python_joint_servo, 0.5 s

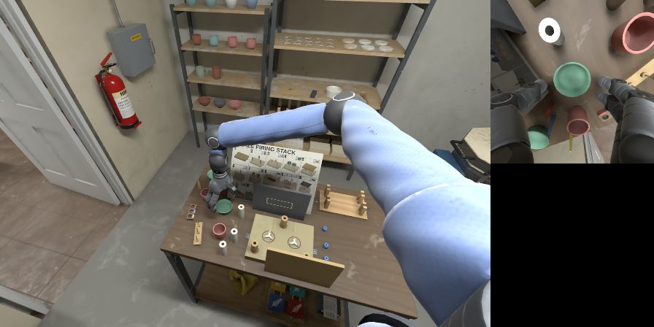R joints 80 24 -106 88 -70 -8 34, 772 -82 74, -1 0 -100, -49 87 0, 91, tips 0 -58 177, 15 56 178, -15 56 178. Torso joints 904. Base. Camera 139 -26 905, 71 -18 -69, -25 -97 0
arm.servo_j([1.395, 0.423, -1.846, 1.530, -1.222, -0.147, 0.590])
arm.gripper.move(0.091)
arm.move_thumb(0.000, -0.058, 0.177)
arm.move_index(0.015, 0.056, 0.178)
arm.move_middle(-0.015, 0.056, 0.178)
torso.move(0.904)
base.move(0.000, 0.000, 0.000)

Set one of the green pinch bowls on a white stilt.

arm.servo_j([1.360, 0.413, -1.857, 1.489, -1.190, -0.162, 0.551])
arm.gripper.move(0.092)
arm.move_thumb(0.000, -0.058, 0.176)
